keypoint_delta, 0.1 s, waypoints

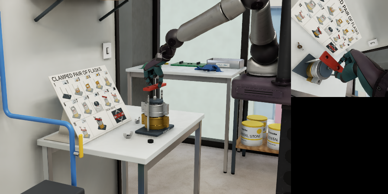R 40 273 1577, 15 95 27, -87 0 48, 15, tips 14 27 124, 15 68 125, 7 45 63, -10 43 56, -22 42 51. Camera 482, 0 20 98, 100 0 0

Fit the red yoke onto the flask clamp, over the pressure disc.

R501505501487500507513500493t501517495i502483495m500499500r500500500l501500500
